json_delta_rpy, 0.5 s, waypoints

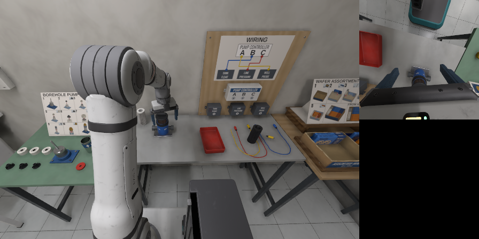R -14 -501 249, 0 1 -100, 95 33 0, 110. Base. Head -91 41. Camera -78 66 749, -2 -75 -66, -100 2 0

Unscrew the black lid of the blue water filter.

{"arm": {"position": {"x": 12.8, "y": -50.0, "z": -9.1}, "rotation": {"roll": -0.2, "pitch": -0.2, "yaw": -63.7}}, "base": {"forward": -0.2, "left": -0.1, "turn_left": 0.0}}
